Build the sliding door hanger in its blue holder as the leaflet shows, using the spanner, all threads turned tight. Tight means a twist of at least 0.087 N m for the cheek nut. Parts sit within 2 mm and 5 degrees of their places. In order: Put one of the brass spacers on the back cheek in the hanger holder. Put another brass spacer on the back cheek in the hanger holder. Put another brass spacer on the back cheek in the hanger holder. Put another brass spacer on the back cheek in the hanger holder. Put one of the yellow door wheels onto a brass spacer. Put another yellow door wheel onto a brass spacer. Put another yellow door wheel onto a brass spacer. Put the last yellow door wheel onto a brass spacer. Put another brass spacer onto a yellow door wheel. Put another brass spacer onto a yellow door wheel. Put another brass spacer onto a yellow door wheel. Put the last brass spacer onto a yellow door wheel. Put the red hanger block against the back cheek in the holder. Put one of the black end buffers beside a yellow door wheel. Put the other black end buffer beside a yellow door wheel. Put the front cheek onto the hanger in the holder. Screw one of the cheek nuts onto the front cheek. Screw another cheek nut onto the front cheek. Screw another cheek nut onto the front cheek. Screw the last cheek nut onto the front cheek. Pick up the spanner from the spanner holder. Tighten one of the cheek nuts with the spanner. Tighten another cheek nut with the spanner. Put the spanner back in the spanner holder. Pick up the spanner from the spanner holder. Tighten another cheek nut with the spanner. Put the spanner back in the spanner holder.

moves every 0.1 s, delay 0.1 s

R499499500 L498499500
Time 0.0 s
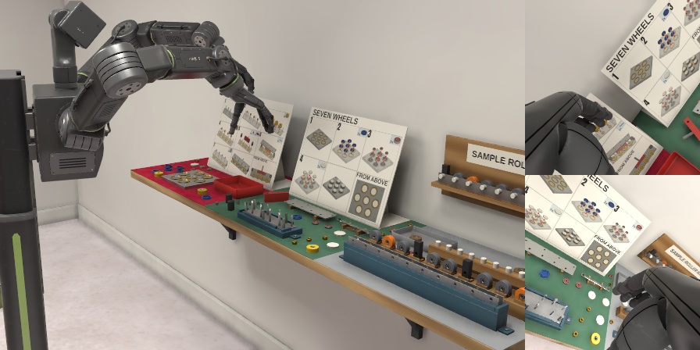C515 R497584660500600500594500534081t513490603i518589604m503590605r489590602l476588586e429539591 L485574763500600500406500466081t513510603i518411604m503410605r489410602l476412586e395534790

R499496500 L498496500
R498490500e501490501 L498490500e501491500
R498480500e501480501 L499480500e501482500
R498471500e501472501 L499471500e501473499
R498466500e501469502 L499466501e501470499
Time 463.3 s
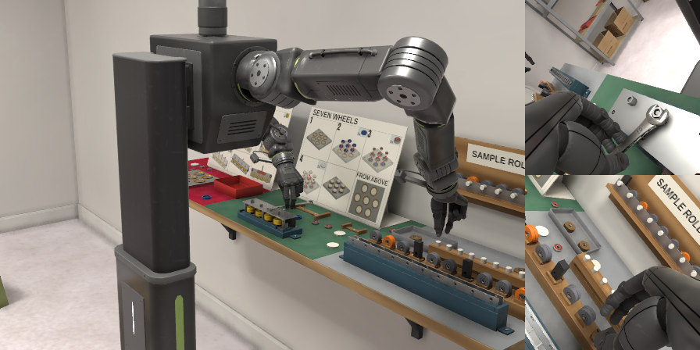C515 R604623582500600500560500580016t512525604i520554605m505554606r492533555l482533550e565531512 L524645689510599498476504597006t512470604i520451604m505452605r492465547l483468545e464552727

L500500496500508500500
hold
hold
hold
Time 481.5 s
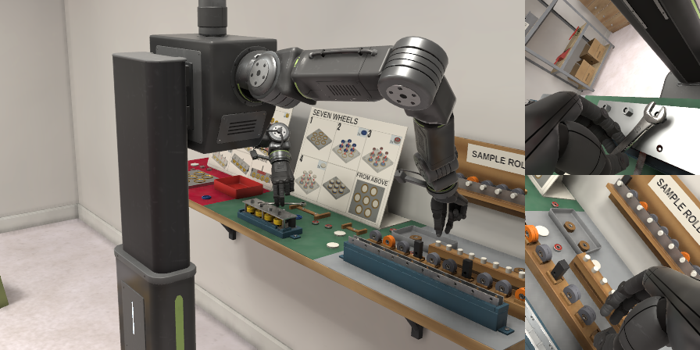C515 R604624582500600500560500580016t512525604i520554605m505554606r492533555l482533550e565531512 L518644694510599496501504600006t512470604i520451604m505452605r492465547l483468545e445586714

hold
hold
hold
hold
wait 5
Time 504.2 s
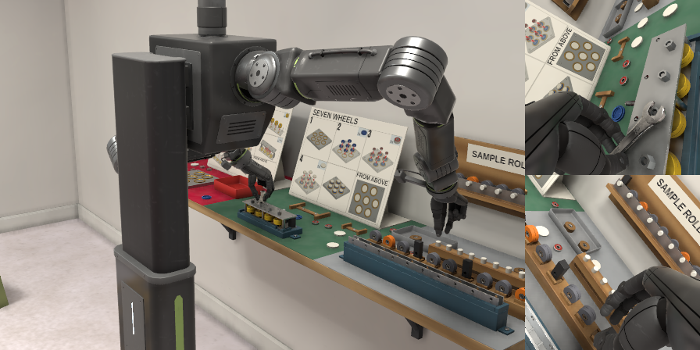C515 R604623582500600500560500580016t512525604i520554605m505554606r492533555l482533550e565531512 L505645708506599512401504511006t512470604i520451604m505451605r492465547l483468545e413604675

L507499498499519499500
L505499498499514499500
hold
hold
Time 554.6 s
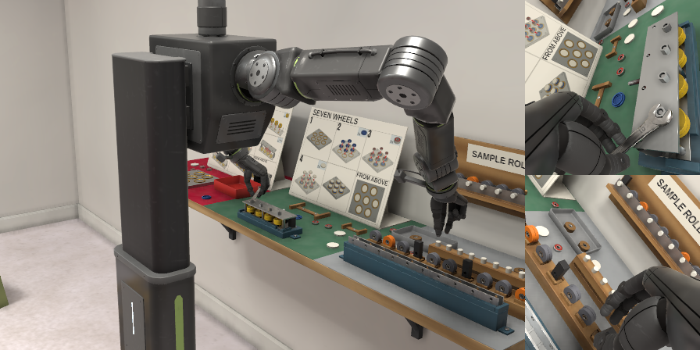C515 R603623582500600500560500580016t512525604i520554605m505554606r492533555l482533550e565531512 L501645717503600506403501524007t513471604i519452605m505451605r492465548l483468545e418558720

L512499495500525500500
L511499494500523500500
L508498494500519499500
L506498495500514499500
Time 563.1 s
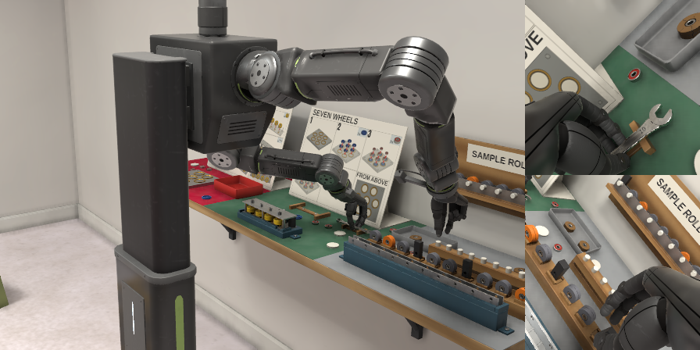C515 R604624582500600500560500580016t512525604i520554605m505554606r492533555l482533550e565531512 L571657680499600502420500441007t513471604i520452605m505451605r492465548l483468545e480603686

L499497500t500501500i500499500m500499500
L498494500t500502500i500498500m500498500
L496490502t500502500i500497500m500497500
L488484506500501500500t500505500i500494500m500494500r500500501l500500501
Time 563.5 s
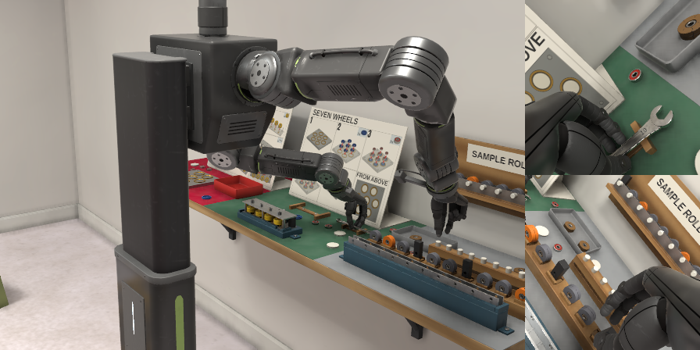C515 R604624582500600500560500580016t512525604i520554605m505554606r492533555l482533550e565530512 L571656680499600502420500441011t513473605i520450605m505449605r492465548l483468545e480603686

L479480512500503500500t500510500i500489500m500489500r500502502
L465477521500504500500t500515500i500484500m500485500r500501505l500499503e466494530
L453476528500506500500m500488500e454490537
L444475533500507500500l500500502e445486541
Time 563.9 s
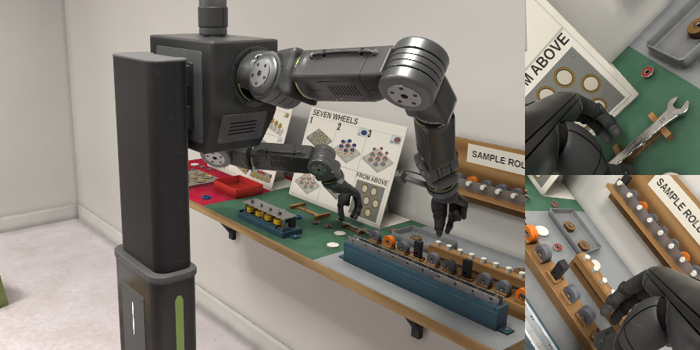C515 R604624582500600500560500580016t512525604i520554605m505554606r492533555l482533550e565530512 L565650684500600502418501443037t513485605i520436605m505436605r492467551l482468547e474602691

L439475535499507500500r500500502l500500501e439481540
L437475536499507500500l500500501e436475538
L436475537499507500500r500500502
L436475537499508501500l500500501
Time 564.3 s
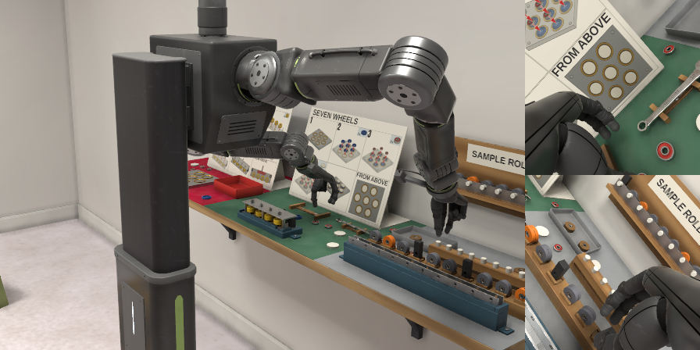C515 R604623582500600500560500580016t512525604i520554605m505554606r492533555l482533550e565530512 L548643695500600501414501449045t513490605i520432605m505432605r492467554l482468549e457597704

L436475538499508501500
L436474538500508501500
L436474538500508500500
L437474537499508500500
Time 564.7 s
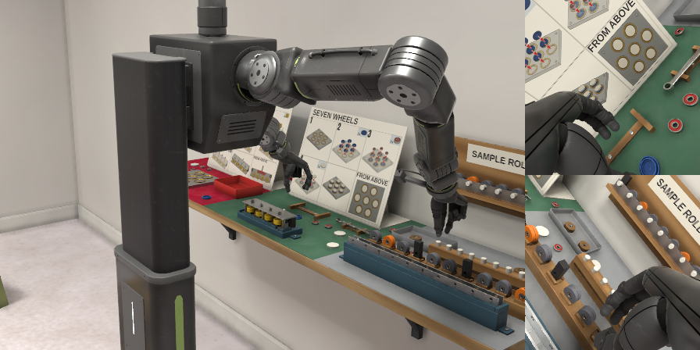C515 R604623582500600500560500580016t512525604i520554605m505554606r492533555l482533550e565530512 L529635707500600501410501456046t513490605i520432605m505432605r492467555l482468550e437585713

L438475536499507500500
L443476533499506500500
L448479530499506500500
L456481526500505500500
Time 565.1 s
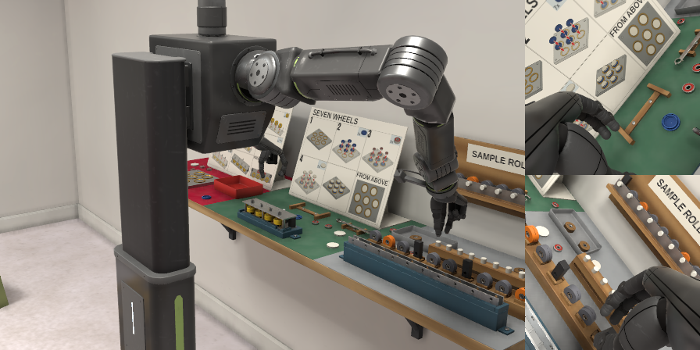C515 R603623582500600500560500580016t512525604i520554605m505554606r492533555l482533550e565530512 L511628718500600501407501463046t513490605i520432605m505432605r492467555l482468550e419565718

L463484522500504500500
L475489515
L485494508
hold
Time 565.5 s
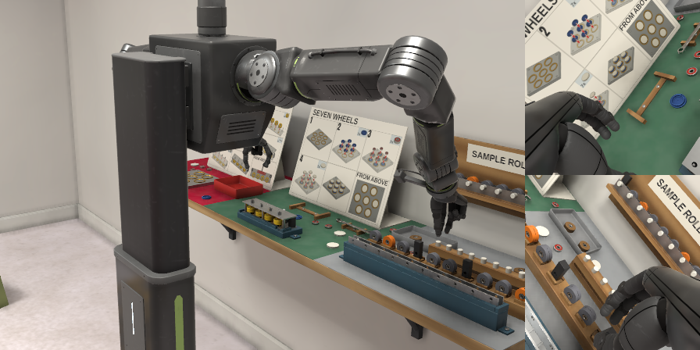C515 R603623582500600500560500580016t512525604i520554605m505554606r492533555l482533550e565530512 L500624724501600501406501467046t513490605i520432605m505432605r492467555l482468550e411548718

hold
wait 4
L499500499500501500500
hold
hold
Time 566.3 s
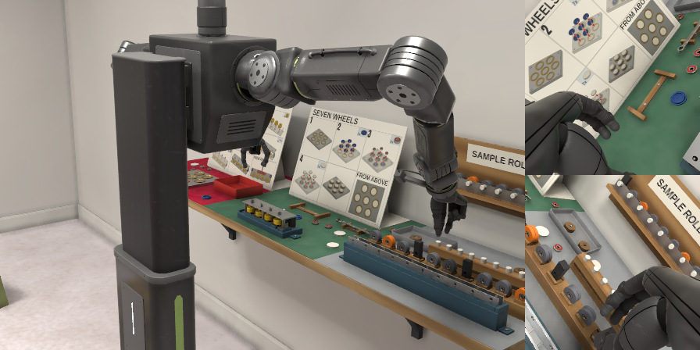C515 R603623582500600500560500580016t512525604i520554605m505554606r492533555l482533550e565530512 L499623725500600501406501467046t513490605i520432605m505432605r492467555l482468550e410546718

hold
hold
hold
hold
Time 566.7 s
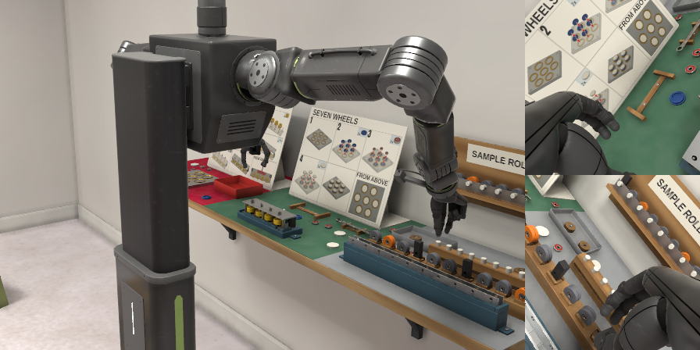C515 R603623582500600500560500580016t512525604i520554605m505554606r492533555l482533550e565531512 L499623725500600500405500468046t513490605i520432605m505432605r492467555l482468550e410546718

hold
hold
hold
hold
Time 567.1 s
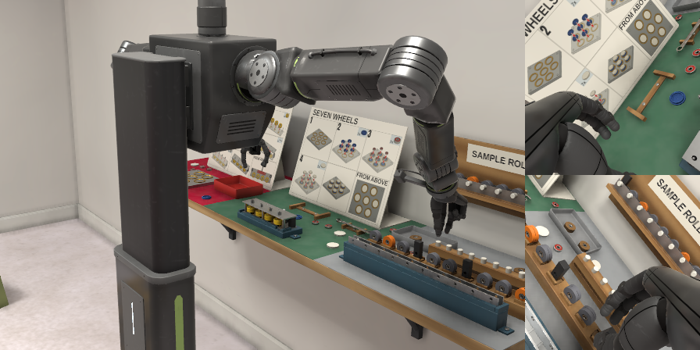C515 R603623582500600500560500580016t512525604i520554605m505554606r492533555l482533550e565530512 L499623725500600500405500468046t513490605i520432605m505432605r492467555l482468550e410546718

done
